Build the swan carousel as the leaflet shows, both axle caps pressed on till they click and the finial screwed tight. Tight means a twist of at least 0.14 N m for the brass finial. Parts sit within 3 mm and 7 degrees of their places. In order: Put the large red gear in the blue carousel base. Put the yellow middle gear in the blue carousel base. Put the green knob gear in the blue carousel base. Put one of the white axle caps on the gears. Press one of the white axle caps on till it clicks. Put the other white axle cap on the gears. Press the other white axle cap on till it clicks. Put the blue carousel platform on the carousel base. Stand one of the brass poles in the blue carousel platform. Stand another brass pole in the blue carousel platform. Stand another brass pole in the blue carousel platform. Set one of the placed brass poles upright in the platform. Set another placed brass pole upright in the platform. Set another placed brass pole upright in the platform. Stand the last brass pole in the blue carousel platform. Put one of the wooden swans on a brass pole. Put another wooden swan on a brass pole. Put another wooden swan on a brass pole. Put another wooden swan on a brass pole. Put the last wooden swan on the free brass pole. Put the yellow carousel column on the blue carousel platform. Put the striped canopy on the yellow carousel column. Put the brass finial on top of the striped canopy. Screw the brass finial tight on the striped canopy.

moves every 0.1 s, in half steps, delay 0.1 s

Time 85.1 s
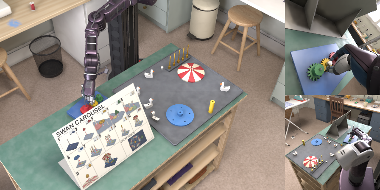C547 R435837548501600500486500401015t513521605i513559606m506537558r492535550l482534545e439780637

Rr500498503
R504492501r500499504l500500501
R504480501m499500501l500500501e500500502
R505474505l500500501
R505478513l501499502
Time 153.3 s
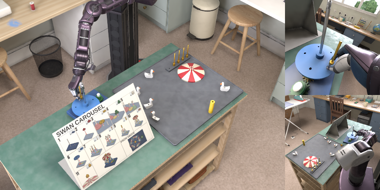C547 R421831548528591470437494423004t513528605i513551606m505537557r491535550l482534546e433768642

Rt500490499i500509499m500500501r500500501l500500501
Ri500508500m500499503r500500502l500499502
R505498503t500495500m500499503r500500503
Rm500499503r500500502l500499502
Rm500501503r500500502l500499502
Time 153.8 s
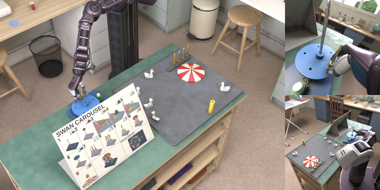C547 R421831548528591470437494423017t513518604i513560605m505536560r491535553l482533548e433768642

Rm500501502l500500501
R503494504l501500501
R499488506r500499501
R497476515
R495466525l500500501
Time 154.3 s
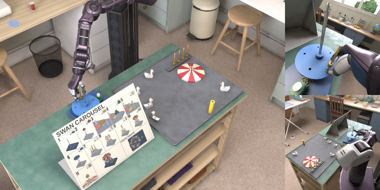C547 R421830549528591470437494423017t513519605i513560605m505537562r491534554l482533549e433767642

R501468538502500500500r500500501
R514486552e482454532
R524502561e480462534
R530512563502498498500
R539514568502492498500
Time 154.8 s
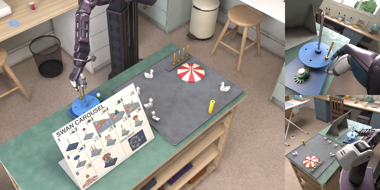C547 R422826560528591470437494423017t513519605i513560605m505537562r492534556l482533550e428757650

R551518578502484498500
R561518586500474500500
R568520589502466500500
R571520582502462502500
R575518575504460501500
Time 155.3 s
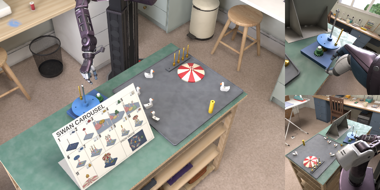C547 R436830579534591476452495412017t513519605i513560605m505537562r492534556l482533550e420759666

R576514569502458500500e499470516
R576512565502458500500e506460499
R577510561504458499500e508468490
R578510554504458501500e506478491
R576508549502460502500e504490491
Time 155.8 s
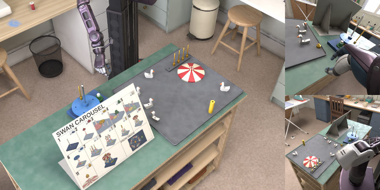C547 R454834596539592491485496401017t513519605i513560605m505537562r492534556l482533550e419754671

R578506546502460502500e506494487
R579502542502460500500
R581500540502460500500
R584500537500460502500
R586500535500460502500
